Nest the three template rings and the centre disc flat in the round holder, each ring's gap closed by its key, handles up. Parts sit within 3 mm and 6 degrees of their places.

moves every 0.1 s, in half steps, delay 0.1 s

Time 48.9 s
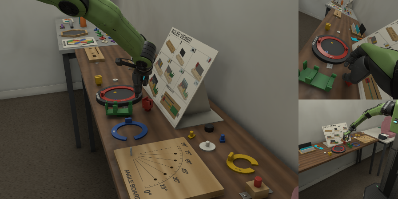C526 R485619508485599506498493600019t515530624i524564626m506564626r490540566e451524453

R479502420496474506500
R476504434496478506500
R475504448498484505500
R480504465500488504500
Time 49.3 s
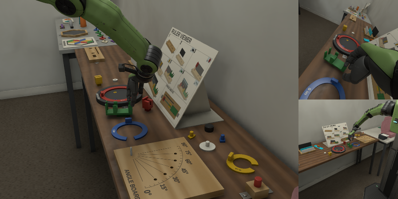C526 R480619491481598500481496598019t515530624i524564626m506564626r490540566e450523449

hold
hold
hold
R500500500
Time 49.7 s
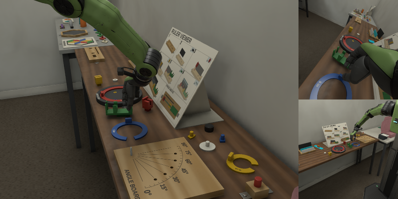C526 R478620488479598500477495597019t515530624i524564626m506564626r490540566e450523448

R498512501499502496500t500494501i500505500m500505500
R496530500500506489500
R496540500500508485500t500495500
R496542501500508485500i500502500
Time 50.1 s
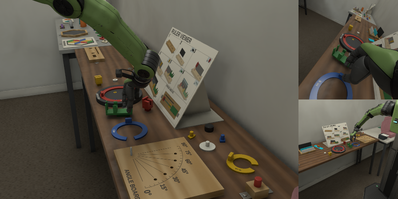C526 R478624488484599500480497598028t515525625i524568626m506569626r490540566e449525446

R498538501501508487500
R498532501504506488500
R498528501504506490500
R499524498503506492500
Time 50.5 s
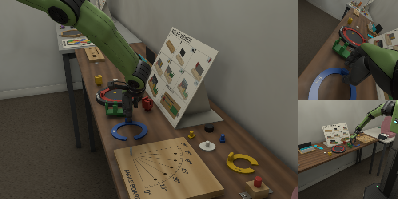C526 R478632488494600503485497599030t515524624i524569626m506569626r490540566e447530443

R500514500502504495500
R500506500
hold
hold
